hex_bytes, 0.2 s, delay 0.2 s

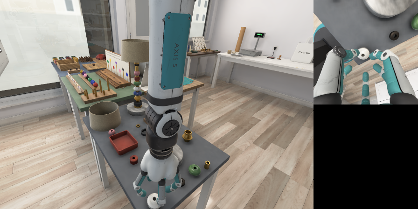R 21 441 283, 0 100 0, 67 0 -75, 55, tips 0 -39 147, 27 -9 146, 17 23 146, -23 31 147, -45 -14 147. Base. Camera 528, 2 48 88, 100 -4 0

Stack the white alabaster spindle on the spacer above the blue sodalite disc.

80280B95C800800800A6C800800800800800800800800800800800800800800800800800800
